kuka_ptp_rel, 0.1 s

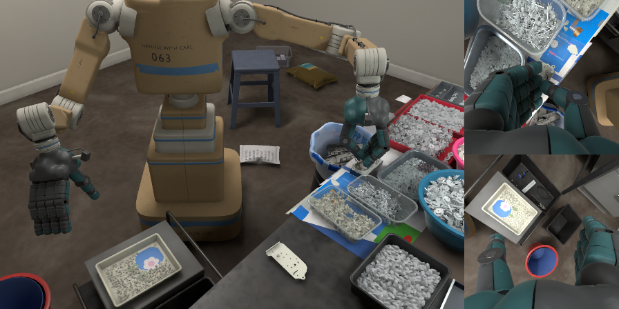R joints 37 27 97 38 -101 31, 647 -250 690, 34 22 -91, 92 -25 29, 156, tips 0 -96 181, 43 93 184, 14 93 184, -14 93 184, -43 93 184. L joints 22 79 93 72 -93 84, 530 584 786, 22 10 -97, -24 -96 -15, 0, tips 0 9 177, 43 -9 182, 14 -9 182, -14 -9 182, -43 -9 182. Torso joints 289. Camera 1357 188 1457, -78 1 -63, 1 100 0

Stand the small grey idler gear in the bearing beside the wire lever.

L: GRIP(0.2)
